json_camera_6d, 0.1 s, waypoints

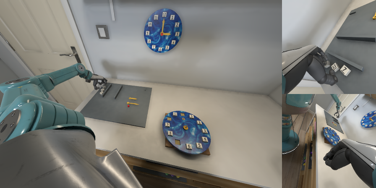R 475 270 238, 0 76 65, -68 -48 55, 0, tips 11 43 121, 22 48 125, 3 51 126. L -319 -54 765, 0 76 66, -57 54 -62, 23, tips 17 -20 107, 16 -73 108, 6 -44 74. Base. Head 47 41. Camera 503, 0 -76 -66
{"right": {"position": [0.475, 0.270, 0.238], "rotation": [-0.732, 0.444, -0.517, -0.681, -0.481, 0.551], "gripper": 0.000, "thumb": [0.011, 0.043, 0.121], "index": [0.022, 0.048, 0.125], "middle": [0.003, 0.051, 0.126]}, "left": {"position": [-0.319, -0.054, 0.765], "rotation": [0.819, 0.375, -0.434, -0.573, 0.538, -0.618], "gripper": 0.023, "thumb": [0.017, -0.020, 0.107], "index": [0.016, -0.073, 0.108], "middle": [0.006, -0.044, 0.074]}, "base": [0.000, 0.000, 0.000], "head": [0.819, 0.715]}

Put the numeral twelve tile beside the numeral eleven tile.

{"right": {"position": [0.475, 0.270, 0.238], "rotation": [-0.728, 0.448, -0.519, -0.686, -0.480, 0.547], "gripper": 0.001, "thumb": [0.011, 0.042, 0.121], "index": [0.022, 0.047, 0.125], "middle": [0.003, 0.050, 0.126]}, "left": {"position": [-0.319, -0.052, 0.767], "rotation": [0.819, 0.375, -0.435, -0.574, 0.532, -0.622], "gripper": 0.022, "thumb": [0.017, -0.023, 0.107], "index": [0.017, -0.071, 0.108], "middle": [0.006, -0.044, 0.074]}, "base": [0.000, 0.000, 0.000], "head": [0.811, 0.716]}
